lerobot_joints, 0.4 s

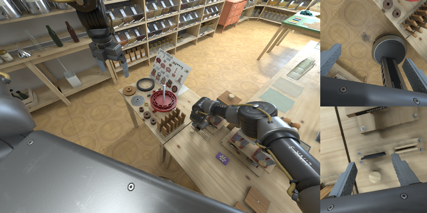R joints 71 -2 -121 56 -57 -21 6, 590 -101 82, 29 -18 -94, -53 -85 0, 62. L joints 137 45 -129 112 -75 28 150, 471 362 508, 0 0 -100, 0 -100 0, 110. Torso joints 924. Base. Camera 120 25 832, 57 20 -80, 33 -94 0
{"right_j1.pos": 70.6, "right_j2.pos": -2.5, "right_j3.pos": -120.8, "right_j4.pos": 55.9, "right_j5.pos": -57.0, "right_j6.pos": -20.5, "right_j7.pos": 6.1, "right_grip.pos": 56, "left_j1.pos": 136.6, "left_j2.pos": 44.9, "left_j3.pos": -128.9, "left_j4.pos": 112.2, "left_j5.pos": -75.4, "left_j6.pos": 27.8, "left_j7.pos": 149.9, "left_grip.pos": 100, "t1.pos": 923.9, "forward.pos": 0.0, "left.pos": 0.0, "turn_left.pos": 0.0}

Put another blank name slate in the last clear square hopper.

{"right_j1.pos": 66.1, "right_j2.pos": -4.9, "right_j3.pos": -122.8, "right_j4.pos": 46.8, "right_j5.pos": -52.6, "right_j6.pos": -18.7, "right_j7.pos": 1.6, "right_grip.pos": 56, "left_j1.pos": 136.6, "left_j2.pos": 44.9, "left_j3.pos": -128.9, "left_j4.pos": 112.2, "left_j5.pos": -75.4, "left_j6.pos": 27.7, "left_j7.pos": 149.9, "left_grip.pos": 100, "t1.pos": 923.9, "forward.pos": 0.0, "left.pos": 0.0, "turn_left.pos": 0.0}
